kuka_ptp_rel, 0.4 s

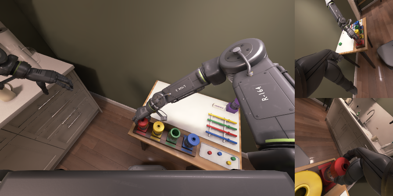R joints 95 13 -139 101 -46 10 121, 379 27 969, -1 -1 -100, -19 98 -1, 51, tips 13 7 105, 21 70 105, 5 71 105, -8 33 51, -17 33 46. L joints -47 98 40 95 130 -68 -74, 436 391 1168, 0 1 -100, -26 97 1, 81, tips 13 10 103, 18 -89 104, 3 -90 105, -11 -90 102, -24 -88 86. Torso joints 900. Base. Head 0 55. Camera 125 1 1559, 57 0 -82, 0 -100 0

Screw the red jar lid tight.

R: PTP_REL {A1 3.70, A2 -4.14, A3 -5.38, A4 4.02, A5 18.40, A6 -11.77, A7 -5.19}
R: GRIP(36.8)
R: SET_thumb({thumb_x -1.6, thumb_y -13.8, thumb_z 8.8})
R: SET_index({index_x 1.2, index_y 7.8, index_z 3.0})
R: SET_middle({middle_x 0.4, middle_y 8.1, middle_z 3.8})
R: SET_ring({ring_x 0.1, ring_y 0.9, ring_z -1.8})
R: SET_little({little_x -0.3, little_y 1.1, little_z -1.6})
L: PTP_REL {A1 0.28, A2 -0.14, A3 0.06, A4 0.31, A5 -0.25, A6 -0.12, A7 0.39}
SET_torso({t1 -0.8})
